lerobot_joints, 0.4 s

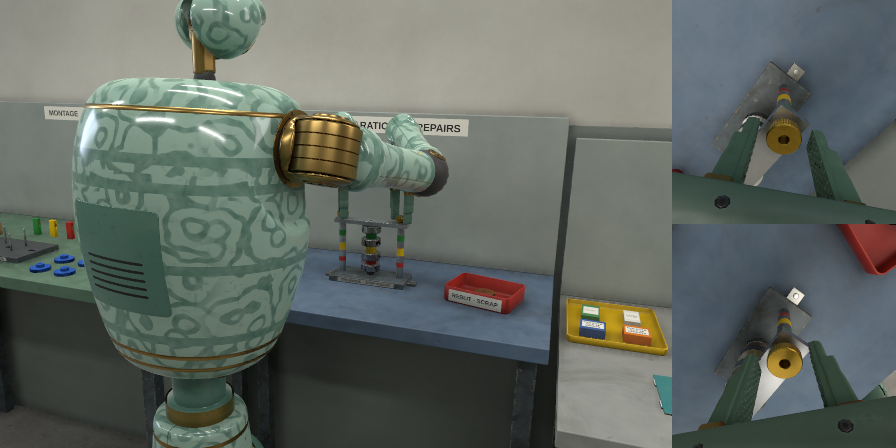R joints 79 13 -59 58 109 -129 -64, 596 -138 1027, 0 0 -100, -53 -85 0, 45. L joints 86 1 -75 53 113 -117 33, 571 15 1027, 1 -1 -100, 83 55 0, 45. Torso joints 376. Base. Camera -737 -712 1372, 84 48 -25, 50 -87 1
{"right_j1.pos": 79.1, "right_j2.pos": 13.4, "right_j3.pos": -59.4, "right_j4.pos": 58.1, "right_j5.pos": 108.8, "right_j6.pos": -129.5, "right_j7.pos": -63.8, "right_grip.pos": 41, "left_j1.pos": 86.3, "left_j2.pos": 0.9, "left_j3.pos": -75.4, "left_j4.pos": 52.8, "left_j5.pos": 113.3, "left_j6.pos": -117.1, "left_j7.pos": 32.9, "left_grip.pos": 41, "t1.pos": 375.8, "forward.pos": 0.0, "left.pos": 0.0, "turn_left.pos": 0.0}

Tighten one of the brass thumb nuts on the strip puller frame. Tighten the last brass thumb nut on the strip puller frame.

{"right_j1.pos": 76.7, "right_j2.pos": 11.9, "right_j3.pos": -53.5, "right_j4.pos": 58.0, "right_j5.pos": 106.3, "right_j6.pos": -134.0, "right_j7.pos": -113.2, "right_grip.pos": 41, "left_j1.pos": 89.1, "left_j2.pos": 1.4, "left_j3.pos": -81.5, "left_j4.pos": 52.8, "left_j5.pos": 116.9, "left_j6.pos": -112.9, "left_j7.pos": 82.4, "left_grip.pos": 41, "t1.pos": 375.8, "forward.pos": -0.1, "left.pos": 0.1, "turn_left.pos": 0.0}
